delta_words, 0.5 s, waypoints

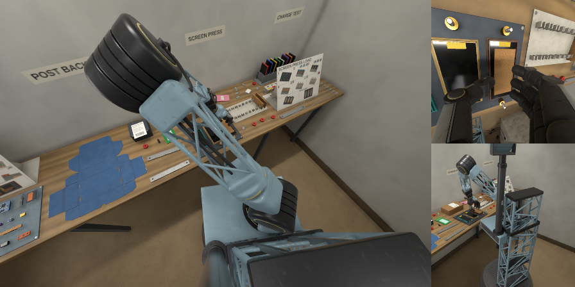R 49 732 609, 37 91 20, 80 -42 44, 32, tips 0 -29 176, 30 26 178, 0 26 178, -30 26 178. Base. Camera 805, 0 85 53, 100 0 0

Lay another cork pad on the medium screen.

R right 1 up 16 away 1 tipaway 0 open 1t500500500i500500500m500500500r500501500 B500500500
